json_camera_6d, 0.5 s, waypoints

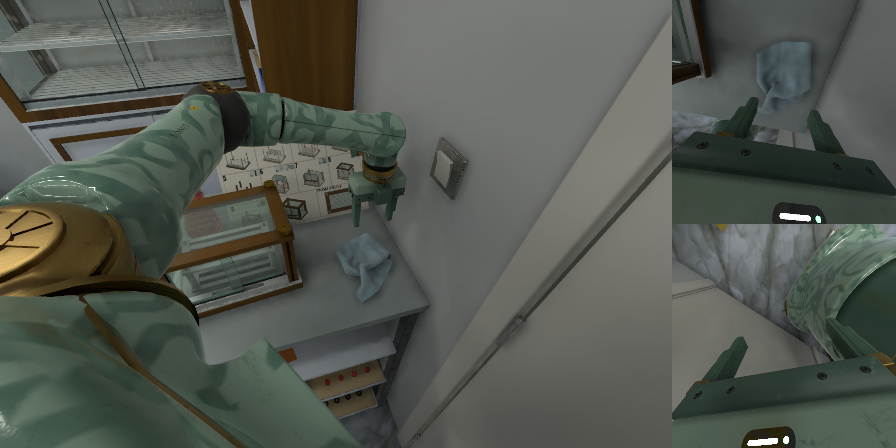R 158 821 417, 1 70 71, -91 -29 30, 110. L 85 -15 705, -1 71 70, 96 -18 20, 70. Base. Camera 1517, 0 -71 -71
{"right": {"position": [0.158, 0.821, 0.417], "rotation": [-0.422, 0.646, -0.636, -0.906, -0.294, 0.304], "gripper": 0.110}, "left": {"position": [0.085, -0.015, 0.705], "rotation": [-0.267, -0.680, 0.683, 0.964, -0.180, 0.198], "gripper": 0.070}, "base": [0.000, 0.000, 0.000]}

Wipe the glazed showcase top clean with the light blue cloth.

{"done": true}
